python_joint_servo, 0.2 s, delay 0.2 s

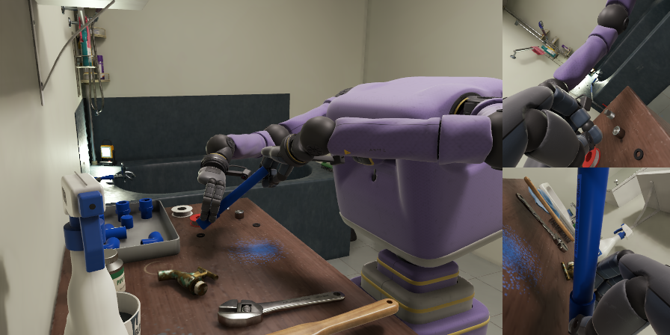R joints 82 -1 -60 48 85 -38 -48, 708 98 879, 37 33 -87, 25 87 44, 18, tips 16 22 105, 26 56 107, 7 56 107. L joints 104 48 -94 98 131 -37 -58, 570 109 939, 21 -36 -91, -7 92 -38, 0, tips 17 -41 101, 26 -41 103, 7 -41 103. Torso joints 222. Camera 910 862 1172, -36 -91 -23, -93 37 0
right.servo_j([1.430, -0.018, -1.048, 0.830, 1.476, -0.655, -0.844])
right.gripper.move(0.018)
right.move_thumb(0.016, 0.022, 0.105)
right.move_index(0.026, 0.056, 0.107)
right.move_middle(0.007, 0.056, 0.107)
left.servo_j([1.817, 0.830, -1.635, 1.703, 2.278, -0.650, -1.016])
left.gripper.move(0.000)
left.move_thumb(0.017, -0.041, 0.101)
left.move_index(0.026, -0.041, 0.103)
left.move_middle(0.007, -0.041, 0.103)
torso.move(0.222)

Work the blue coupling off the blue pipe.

right.servo_j([1.431, -0.018, -1.047, 0.830, 1.476, -0.657, -0.843])
right.gripper.move(0.004)
right.move_thumb(0.024, 0.069, 0.075)
right.move_index(0.026, 0.022, 0.083)
right.move_middle(0.007, 0.034, 0.097)
left.servo_j([1.820, 0.831, -1.636, 1.709, 2.275, -0.646, -1.008])
left.move_thumb(0.019, -0.053, 0.092)
left.move_index(0.026, -0.035, 0.097)
left.move_middle(0.007, -0.043, 0.103)
